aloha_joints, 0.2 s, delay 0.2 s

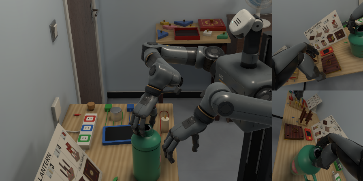R joints 85 48 -65 119 66 -75 62, 523 68 1014, 1 2 -100, 86 51 2, 44, tips 15 17 123, 26 76 125, 6 80 125, -15 69 121. L joints 60 113 -40 110 -75 68 -162, 487 310 1089, -1 1 -100, -100 8 1, 70, tips 17 -4 123, 28 -90 125, 6 -90 125, -16 -90 121. Torso joints 548. Camera 862 1085 1818, -25 -83 -51, -95 31 -4
[1.055, 1.968, -0.700, 1.925, -1.303, 1.181, -2.819, 0.73, 0.017, -0.004, 0.123, 0.028, -0.090, 0.125, 0.006, -0.090, 0.125, -0.016, -0.090, 0.121, 1.492, 0.831, -1.126, 2.072, 1.148, -1.312, 1.079, 0.46, 0.015, 0.017, 0.123, 0.026, 0.076, 0.125, 0.006, 0.080, 0.125, -0.015, 0.069, 0.121, 0.548]

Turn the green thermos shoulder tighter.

[1.055, 1.961, -0.699, 1.920, -1.306, 1.185, -2.820, 0.73, 0.017, -0.003, 0.124, 0.027, -0.090, 0.125, 0.006, -0.090, 0.125, -0.016, -0.090, 0.121, 1.605, 0.597, -1.215, 1.943, 1.101, -1.813, 1.859, 0.31, 0.021, 0.052, 0.113, 0.024, 0.054, 0.119, 0.006, 0.062, 0.121, -0.015, 0.069, 0.121, 0.548]
